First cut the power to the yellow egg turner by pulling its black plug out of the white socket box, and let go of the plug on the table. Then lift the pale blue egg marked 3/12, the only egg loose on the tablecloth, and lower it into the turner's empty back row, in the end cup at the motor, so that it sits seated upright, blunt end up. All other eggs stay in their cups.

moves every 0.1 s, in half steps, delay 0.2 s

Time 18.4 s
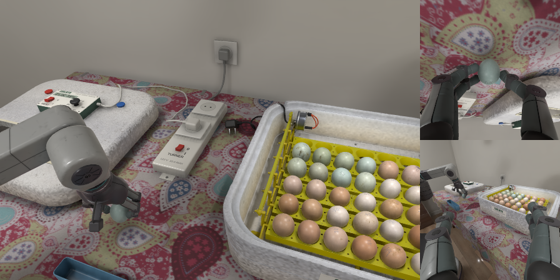C538 R566593251462512592592499539126t500425646i512574647m488574647e557638122 L442636364495594534400495501033t500525645i512473646m488475647e360595304

L533388513m500507498e536462585
L545394518500498500500i500508498e547442586
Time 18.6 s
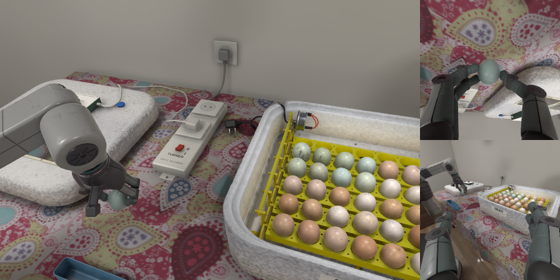C538 R566593251462512592592499539126t500425646i512574647m488574647e557638122 L444625365495594534400495501033t500525645i512474646m488475647e361594309

L559404522500496500500t500491497e555410571
L574422530i500507498e564388558
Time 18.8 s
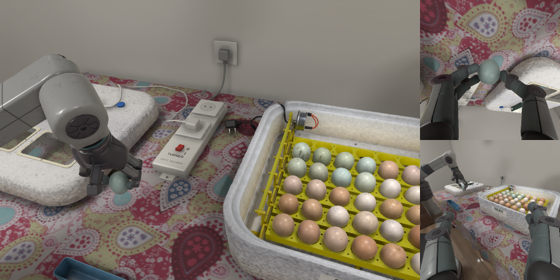C538 R566593251462512592592498539126t500425646i512574647m488574647e557638122 L447614367495594534400495500033t500525645i512474647m488475646e365590316

L588438536502496499500e576382550
L595464538502496499500e583408554
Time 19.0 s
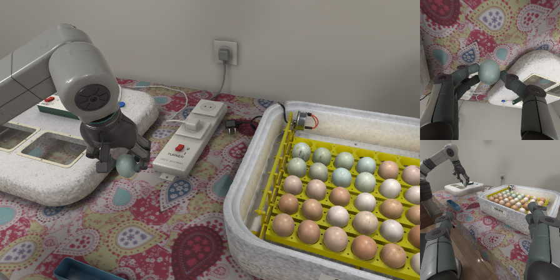C538 R566593251462512592592499539126t500425646i512574647m488574647e557638122 L454605370494594533400495498032t500525645i512474646m488476646e370582323

L600480541502496499500e592442570
L601494543
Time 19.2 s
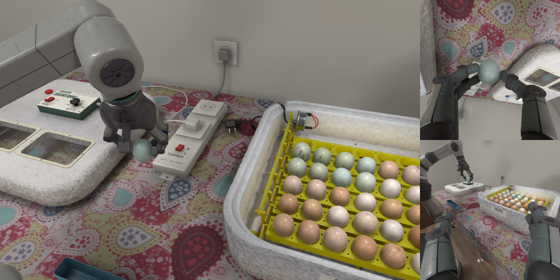C538 R566593251462512592592498539126t500425646i512574647m488574647e557638122 L463599374494594534400495496032t500524645i512474647m488476646e377570328

L603502544501498498500
L601506543502496499500
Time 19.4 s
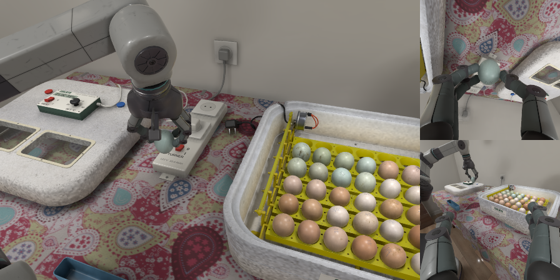C538 R566593250462512592592499539126t500425646i512574647m488574647e557638122 L474598378493594533400494495032t500524645i512474647m488476646e386564334

L598506539502496499500
L600506541e605444522
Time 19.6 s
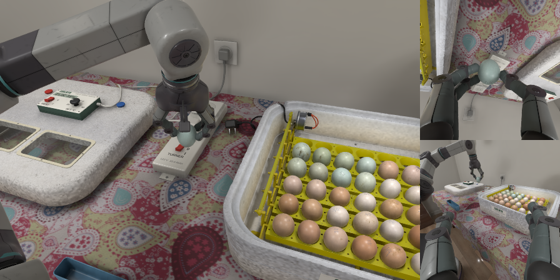C538 R566593251462512592592499539126t500425646i512574647m488574647e557638122 L485599382493594533400494494032t500524645i512474647m488476646e396562342

L603508542501498498500e611432506
L603504542504498499500e618444504
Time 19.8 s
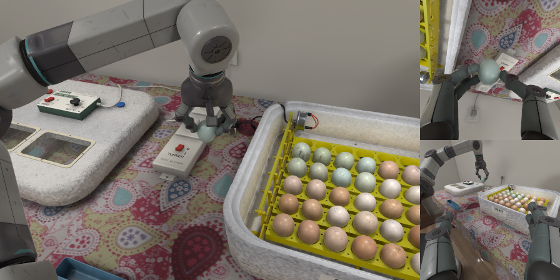C538 R566593251462512592592499539126t500425646i512574647m488574647e557638122 L495600387492594533400494493032t500524645i512474647m488476646e406559347

L605506541502496499500
L607508543
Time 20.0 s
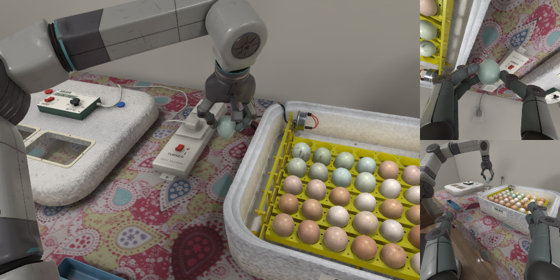C538 R566593251462512592592498539126t500425646i512574647m488574647e557638122 L506601391492594533401494492032t500524645i512474647m488476646e416552348

L605506541501498498500e622496509
L605504543503498497500e628506507
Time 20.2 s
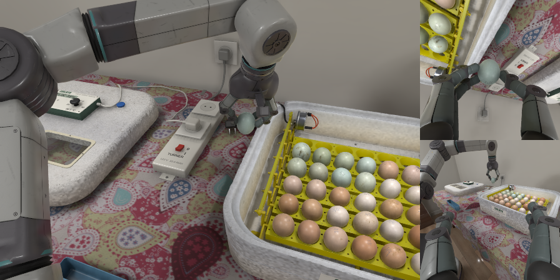C538 R566593251462512592592499539126t500425646i512574647m488574647e557638122 L517602395491594532401494490032t500524645i512474647m488476646e428549348

L603506544
L605504541504498499500
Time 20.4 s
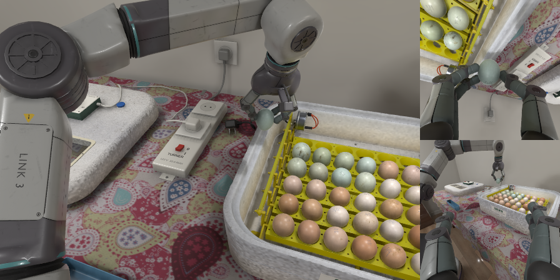C538 R566593251462512592592499539126t500425646i512574647m488574647e557638122 L528603400491594532401494489032t500524645i512474647m488476646e440548349

L600504539e634542495
L578502529502500499500e606548497
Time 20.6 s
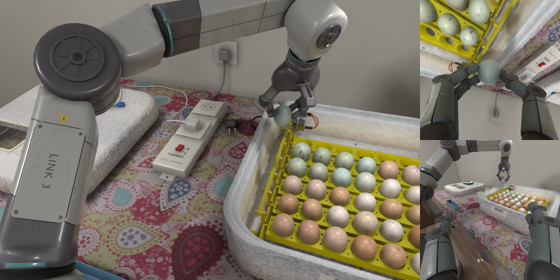C538 R566593251462512592592498539126t500425646i512574647m488574647e557638122 L539604404491594532401495488032t500524645i512474647m488476646e453549349

L550502520502500499500
L526494509
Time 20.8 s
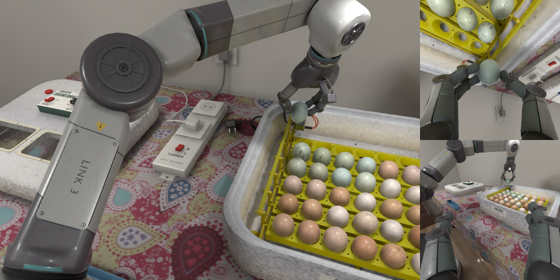C538 R566593250462512592592499539126t500425646i512574647m488574647e557638122 L549605408490594533401494487032t500524645i512474647m488476646e465552348

L511494503
L506496500
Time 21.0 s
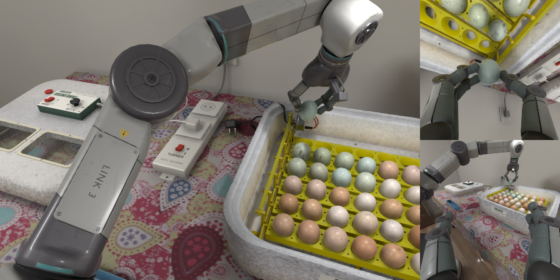C538 R566593251462512592592499539126t500425646i512574647m488574647e557638121 L553606410490594533401494487032t500524645i512474647m488476646e473556348

hold
hold
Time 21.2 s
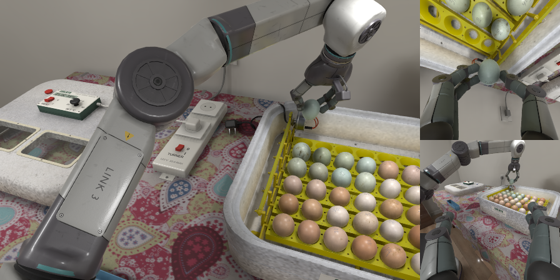C538 R566593250462512592592498539126t500425646i512574647m488574647e557638121 L555606411490594533401495487032t500524645i512474647m488476646e475556348

hold
hold
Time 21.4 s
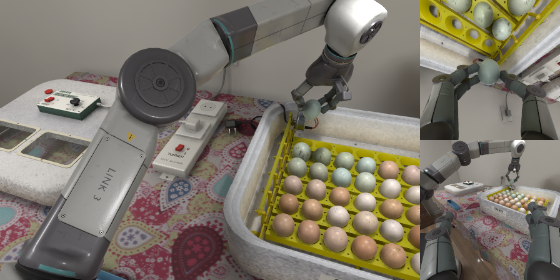C538 R566593251462512592592499539126t500425646i512574647m488574647e557638121 L555606411490594533401495487032t500524645i512474647m488476646e476557347

hold
hold
L495496497
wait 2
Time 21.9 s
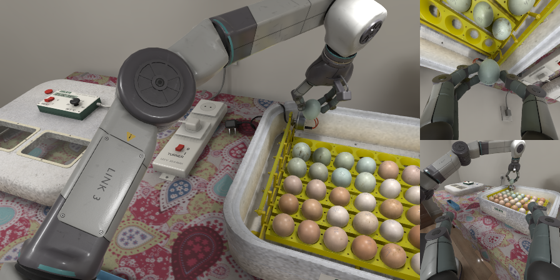C538 R566593250462512592592499539126t500425646i512574647m488574647e557638121 L555606411491594533401495487032t500524645i512474647m488476646e476557347

hold
L498518494
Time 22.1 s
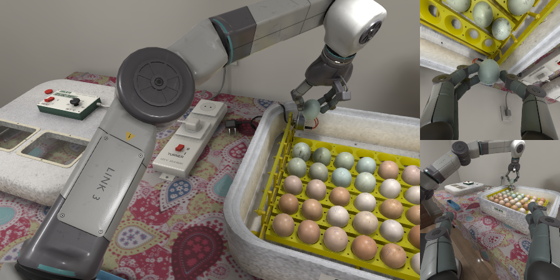C538 R566593251462512592592499539126t500425646i512574647m488574647e557638121 L555606411491594534401495487032t500524645i512474647m488476646e475557347

L498542492
L498560492
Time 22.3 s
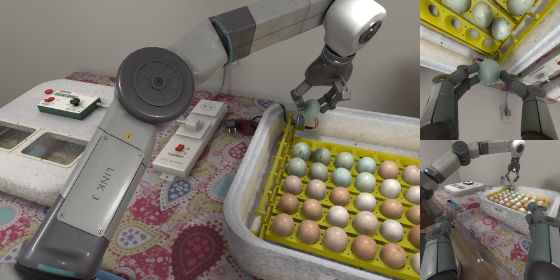C538 R566593251462512592592499539126t500425646i512574647m488574647e557638121 L555606411491594534401495487032t500524645i512474647m488476646e475556348

L498564492
L496560495
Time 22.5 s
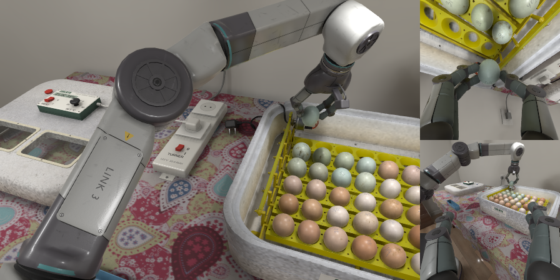C538 R566593250462512592592499539126t500425646i512574647m488574647e557638121 L555612410490594534401495487032t500524645i512474647m488476646e475557348

L496556499
L495544504
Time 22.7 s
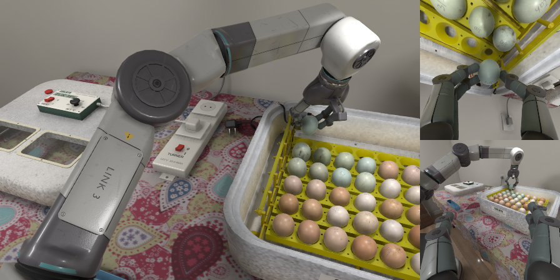C538 R566593251462512592592499539126t500425646i512574647m488574647e557638121 L555619409490594534401495487032t500524645i512474647m488476646e474558349

L493532504
L492522502
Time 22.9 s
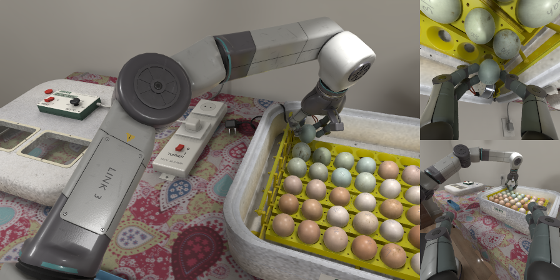C538 R566593251462512592592499539126t500425646i512574647m488574647e557638121 L554625410490594533401494487032t500524645i512474647m488476646e474560350

L494518500
L498510499
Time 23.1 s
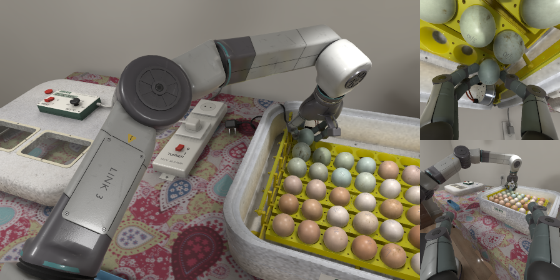C538 R566593251462512592592499539126t500425646i512574647m488574647e557638121 L554628411490594533401495487032t500524645i512474647m488476646e473561351

Lt500493498i500508498
hold
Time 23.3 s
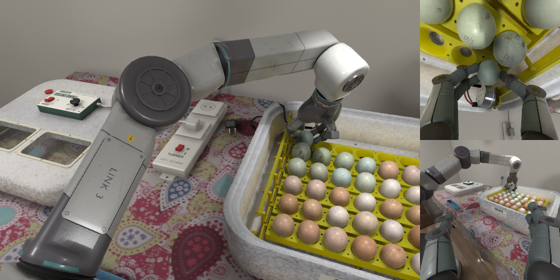C538 R566593250462512592592498539126t500425646i512574647m488574647e557638121 L554629411491594534401495487032t500524645i512473647m488475646e473561352

hold
Lt500495499i500506499m500506499
